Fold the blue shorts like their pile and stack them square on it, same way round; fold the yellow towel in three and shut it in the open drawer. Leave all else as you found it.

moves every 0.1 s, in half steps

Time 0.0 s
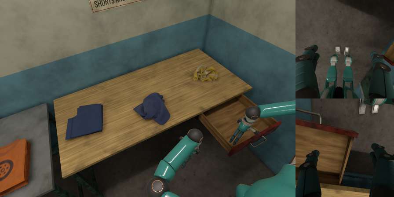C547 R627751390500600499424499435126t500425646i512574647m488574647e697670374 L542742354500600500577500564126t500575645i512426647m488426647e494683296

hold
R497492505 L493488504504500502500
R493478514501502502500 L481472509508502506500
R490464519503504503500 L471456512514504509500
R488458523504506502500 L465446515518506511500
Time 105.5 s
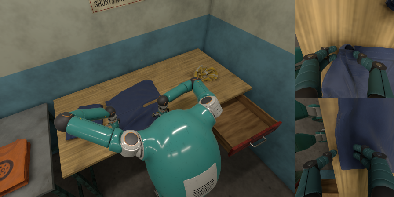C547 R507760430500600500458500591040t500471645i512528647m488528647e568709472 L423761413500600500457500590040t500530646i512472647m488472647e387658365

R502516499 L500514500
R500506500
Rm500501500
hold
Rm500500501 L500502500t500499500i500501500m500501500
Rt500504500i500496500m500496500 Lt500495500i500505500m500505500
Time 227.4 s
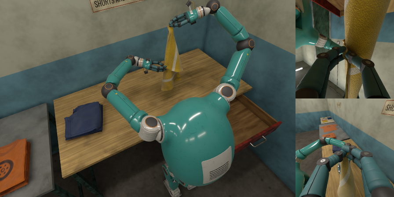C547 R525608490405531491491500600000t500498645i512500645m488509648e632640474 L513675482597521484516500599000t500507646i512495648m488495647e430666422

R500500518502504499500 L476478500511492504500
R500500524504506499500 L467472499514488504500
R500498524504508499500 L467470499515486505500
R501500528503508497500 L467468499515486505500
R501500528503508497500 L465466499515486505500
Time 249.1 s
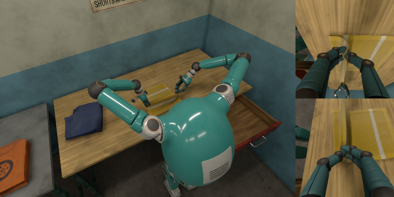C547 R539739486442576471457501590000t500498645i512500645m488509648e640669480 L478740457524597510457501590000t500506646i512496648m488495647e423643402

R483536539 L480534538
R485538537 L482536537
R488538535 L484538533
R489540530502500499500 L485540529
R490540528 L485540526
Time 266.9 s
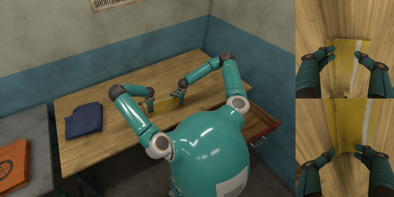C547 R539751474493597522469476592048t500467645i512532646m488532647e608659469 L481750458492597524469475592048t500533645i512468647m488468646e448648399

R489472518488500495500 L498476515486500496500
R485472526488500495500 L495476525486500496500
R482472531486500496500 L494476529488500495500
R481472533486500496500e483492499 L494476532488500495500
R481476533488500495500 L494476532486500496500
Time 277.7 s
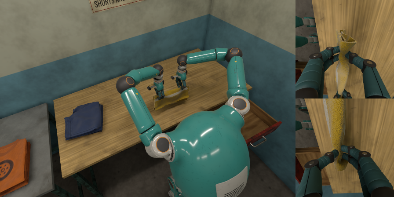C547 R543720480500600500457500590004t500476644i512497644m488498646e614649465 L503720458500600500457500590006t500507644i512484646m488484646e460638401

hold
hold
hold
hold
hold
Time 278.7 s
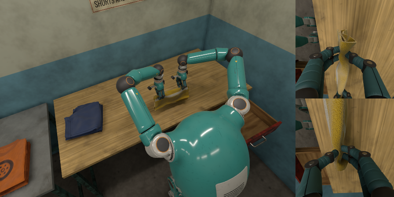C547 R544721480501600500457500590004t500476644i512497644m488498646e615649465 L503720458500600499457501590006t500507644i512484646m488484646e460638401

B481500500
B468500500
B456500500
B447500500
B441500500
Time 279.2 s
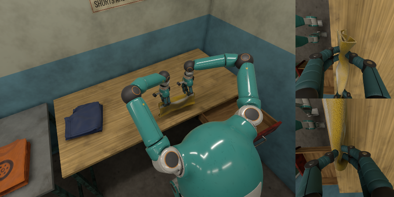C547 R553721460501600500457500590004t500476644i512497644m488498646e623649448 L512720438500600499457501590006t500507644i512484646m488484646e468638384

B438500500
B438500499
B442500499
B448500500
B457500500
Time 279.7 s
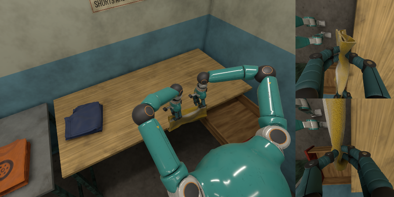C547 R567720431500600500457500590004t500476644i512497644m488498646e637649419 L526720409500600500457500591006t500507644i512484646m488484646e482638355

B469500500
B482500500
hold
B500497499
B500493497
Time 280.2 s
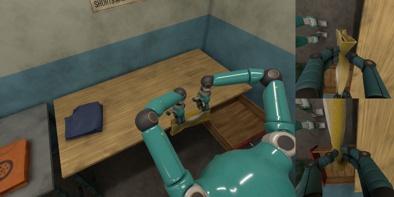C547 R570721426501600500457500590004t500476644i512497644m488498646e642649411 L529721404500600500458501591006t500507644i512484646m488484646e487638347

B498489494
B497485492
B496481490
B496477488
B496474487
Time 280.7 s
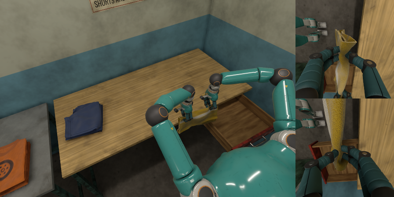C547 R585721429501600500461500592004t500476644i512497644m488498646e654649411 L543720409500600500461501592006t500507644i512484646m488484645e497638353

B495471485
B494469484
B494467483
B494464482
B494463481
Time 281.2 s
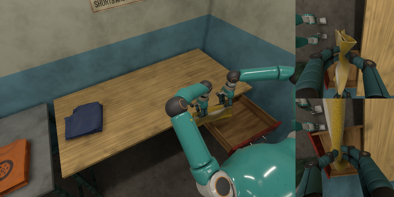C547 R611720433501600500466500594004t500476644i512497644m488498646e678649411 L568720415500600500467501594006t500507644i512484646m488484645e518638362

B494462480
B494462480
B494462481
B494463481
B494464481
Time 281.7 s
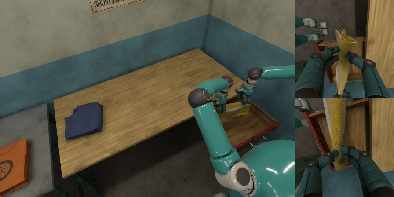C547 R641721436500600500473500596004t500477644i512497644m488499646e706649409 L597720422500600499474501597006t500507644i512484646m488484645e543638372

B494466482
B495468483
B495470485
B495472486
B496475487
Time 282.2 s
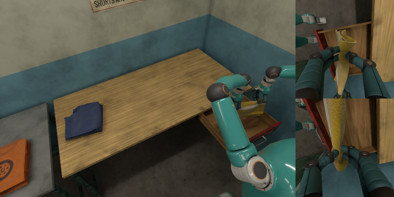C547 R666721437500600500479500598004t500477644i512497644m488499646e730649406 L621720425500600499480501598006t500507644i512484646m488484645e564638379

B497479489
B498483491
B498487493
B498491495
B499495498
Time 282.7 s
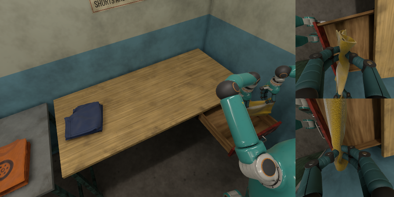C547 R677721436500600500482500598004t500477644i512497644m488499646e742649403 L632720426500600499482501598006t500507644i512484646m488484645e576638382

hold
hold
hold
hold
hold
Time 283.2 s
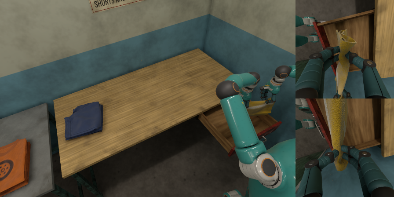C547 R677720436500600500482500598004t500477644i512497644m488499646e742649403 L632720426500600500482500598006t500507644i512484646m488484645e576638382

hold
hold
hold
hold
hold
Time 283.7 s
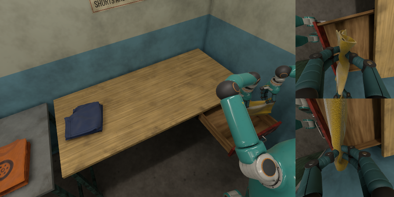C547 R677720436500600500482500598004t500477644i512497644m488499646e742649403 L632720426500600500482501598006t500507644i512484646m488484645e576638382

hold
hold
hold
hold
hold
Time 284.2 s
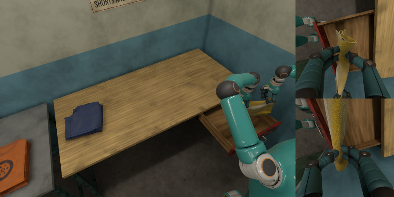C547 R677720436500600500482500598004t500477644i512497644m488499646e742649403 L632720426500600500482501598006t500507644i512484646m488484645e576638382

hold
R503514497500496500500 L505512490500496500500
R506528495500490500500 L511526480500490500500
R509538492500486500500 L513536473500486500500
R509540489500484500500 L515538471500486500500
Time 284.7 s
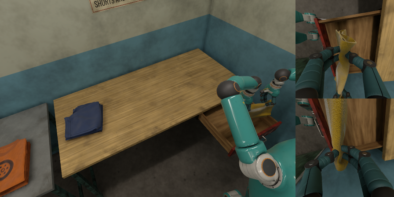C547 R678726435500600500476500597004t500477644i512497644m488499646e743651404 L633725422500600500476500597006t500507644i512484646m488484645e577638383

R509546489500482500500 L516542467500484500500
R511550488500482500500 L517546464500482500500
R509554489500486500500 L516552467500486500500
R506556492500490500500i500487493e502520506 L515556474500488500500
R503558495500492500500e497520508 L511560480500490500500
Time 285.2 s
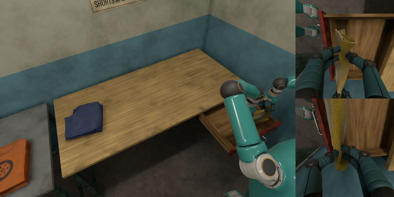C547 R680741433500600500462500592003t500477644i512497645m488498646e745657405 L638740413500600500462500592005t500507644i512485646m488484645e582640385

R503556495500494500500e497522508 L508558482502494499500
R503552492500494500500e498522507 L508554485502496499500
R503548492500494500500e498522507 L508552485500494500500
R503542495e500520506 L507546486
R503534497500496500500e497516505 L506538489500496500500
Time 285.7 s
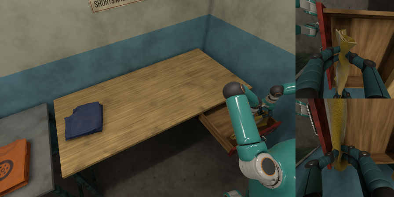C547 R681754431500600500458500591003t500477644i512497645m488498646e744664407 L640754409500600500458500591005t500507644i512485646m488484645e587646388

R502518499 L503520495
hold
R500500500
hold
hold
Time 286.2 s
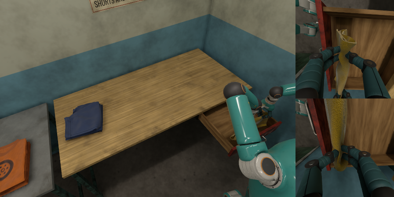C547 R681756431500600500457500590003t500477644i512497645m488498646e744665408 L640756409500600500457500590005t500507644i512485646m488484645e588647389

hold
hold
L503498500
hold
L500500500
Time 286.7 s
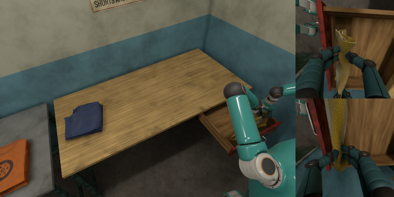C547 R681756431500600500457500590003t500477644i512497645m488498646e744665408 L641756409500600500457500590005t500507644i512485646m488484645e589647389

hold
hold
hold
hold
hold
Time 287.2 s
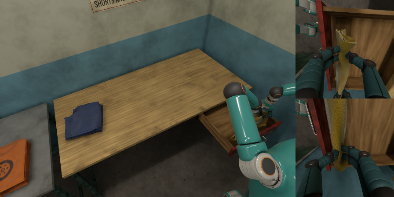C547 R681756431500600500457500590003t500477644i512497645m488498646e744664408 L640756409500600500457500590005t500507644i512485646m488484645e589647389

hold
hold
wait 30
R497510505 L497510505
R494522511498500501500 L494520511499498498500
R493528514 L493528514
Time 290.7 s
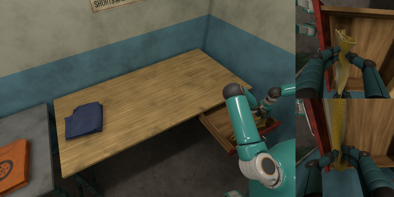C547 R681759432500600499457501590003t500477644i512497645m488498646e743666408 L640759410501600499457501590005t500507644i512485646m488484645e588649390

R493528517497500500500 L493528517497498500500
R493530519 L493530519
R491532521499500498500 L490532522499500498500
R487532525499500498500 L487534525499500498500
R487534527497500500500 L484534527497500500500
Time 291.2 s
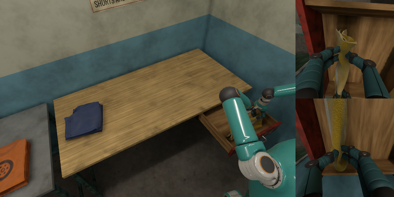C547 R678767438501600497457503590003t500477644i512497645m488498646e737672412 L637768416501600497457503590005t500507644i512485646m488484645e587658393

R487534530496500498500 L485534529496500498500
R487534530 L485534532
R484534530497500497500 L485534532497498497500
R487534530496500498500 L484534530496498498500
R485534532496500498500e458530510 L482534531496500498500
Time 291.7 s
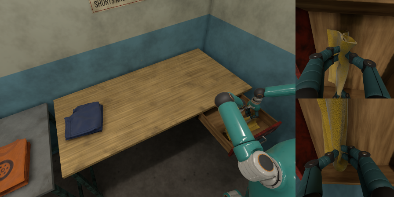C547 R674777447502600493457507590003t500477644i512497645m488498645e728681415 L633777424503600493456507590005t500507644i512485646m488484646e584669395

R487534530497500497500t500521492 L485534532496500498500
R487532530497500497500 L485534532496500498500
R487530530496500498500 L485532532497500497500
R487528530496500498500i500486492 L484528530
R487526530 L485524529497500500500
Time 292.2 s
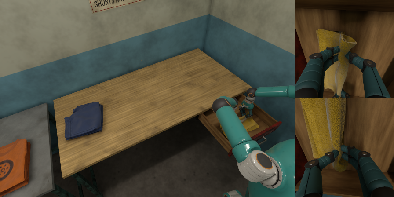C547 R670785455504599489458511590003t500477644i512497645m488498645e716691416 L629785433505599490457511590005t500507644i512485646m488484646e584682395

R487522527499500498500 L487522527497500500500
R488520526497498497500 L488522526499498498500
R490518525 L487518525499498498500
R490516519499500498500 L489516520497500500500
R495510512
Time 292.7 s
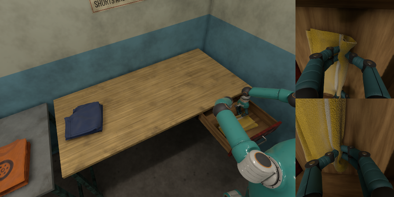C547 R667790461505599487458514589003t500477644i512497645m488497645e705700414 L626790439506599487457514589005t500507644i512485646m488484646e587691395

hold
L500500500
hold
R500500500
hold
R500504503 L500504503
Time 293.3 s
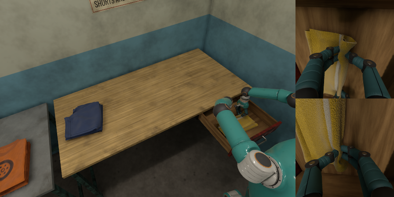C547 R667790461506599488458513590003t500477644i512497645m488497645e703700414 L626790439506599487457514589005t500507644i512485646m488484646e587692395

R500510506 L498512507
R498512504499500498500 L495514507
R500506503
hold
L500500500
L500500500500500500500
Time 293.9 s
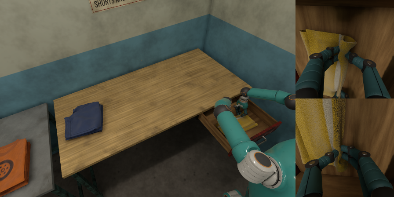C547 R667792462506599487458514589003t500477644i512497645m488497645e700703413 L626792440506599487457514589005t500507644i512485646m488484646e588694394

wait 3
R501500502
hold
hold
Ri500487493m500486492 L498500501t500481489m500515494
Rt500514495i500498497m500497496 Lt500491494i500509496m500508497
R501500502501500502500t500500499i500518502m500517501 L498500501t500511500i500494499m500494500
R500500503t500490501i500532502m500531501 L498500504503502500500t500523502i500484501m500484501
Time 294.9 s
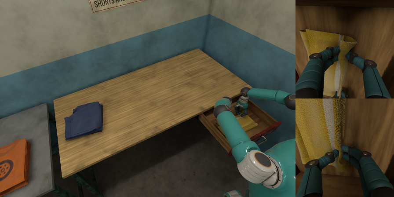C547 R667792462506599487458514590004t500477644i512499645m488499645e701703413 L625792441506599487457514589007t500508644i512484646m488484646e588694394

Rt500487502m500528501 Lt500527502i500482501m500483501
R497498500501498502500t500487502i500524500m500524500 L500498503501500502500t500522501i500485501m500485501
R497498500t500495501m500513500 L500498503t500510500i500493500m500494500
R497498503503500500500i500506500m500506500 L500498503t500502500i500498500
L498498501503500500500
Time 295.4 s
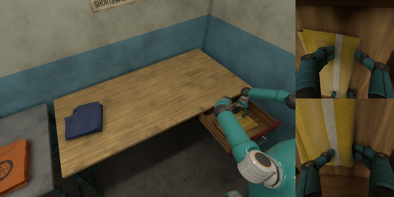C547 R667792463505599489457512589050t500465646i512532646m488532646e702702414 L625792442505599489458512590052t500536646i512467647m488466647e588694395

R500498503 L497498503
R500498503501500502500 L498498504
R498498501
L498500501501500502500
R498498501 L498500501
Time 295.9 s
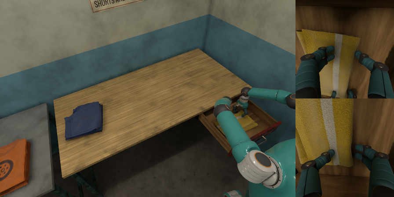C547 R666792463504599490457511590050t500466646i512533647m488533646e702702414 L625792442505599490458511590051t500535646i512467647m488466646e588693395

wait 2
L500500500
hold
R500498500 L500496500
R500482497503500500500 L500480500
R500462497504500502500 L500462497503500500500
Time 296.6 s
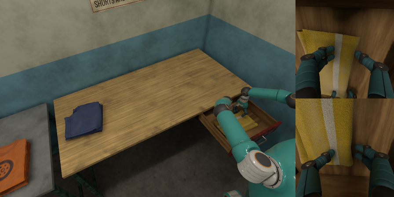C547 R666791463504599490457511590050t500466646i512533647m488533646e704700414 L625791442504599491458510590051t500535646i512467647m488466646e587692395

R502448496504500502500e533448511 L502446496
R500444494504500502500e529446509 L500440494504500502500
R501438489 L498436489
R501438480503500503500 L493436480503502503500
R501440467504500502500 L487438469504504502500
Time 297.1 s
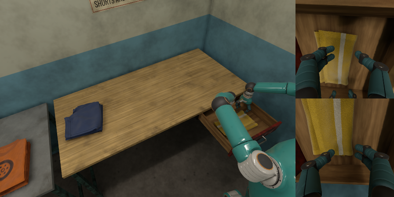C547 R666774461503600495457506590050t500466646i512533647m488533646e714686416 L624774440503600494458506591051t500535646i512467647m488466646e581675395

R503442458504500502500 L479440460504506502500e463422485
R503444455504500502500 L476442457503506500500
R503446455503500503500e540446491 L479444457501506502500
R503448458503500503500 L479448460503506503500
R503454460503500503500 L478452463503504503500
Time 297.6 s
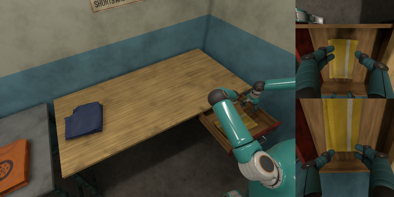C547 R667759449501600499457501590050t500466646i512533647m488533646e726671415 L618758429501600498463502593051t500535646i512467647m488466646e572656389

R501460465 L482458468503504500500
R502466472501500502500 L488466474503504500500
R501480483 L493480485
hold
hold
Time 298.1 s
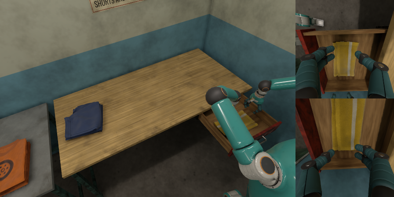C547 R668752442500600501457499590050t500466646i512533647m488533646e730666413 L615751423500600501465500594051t500535646i512467647m488466646e567649385

hold
B499500500
B490500500
R500500500 B475500500
B461500500
